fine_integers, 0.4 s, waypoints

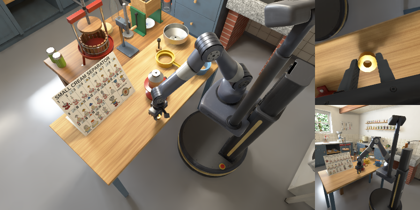R 303 385 45, 0 1 -100, 1 100 1, 33. Base. Camera -66 838 1155, 33 -40 -86, -76 -65 1
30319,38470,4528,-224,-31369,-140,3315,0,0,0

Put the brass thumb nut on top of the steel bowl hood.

35222,33426,18090,5791,-30886,-129,2072,-6,6,0
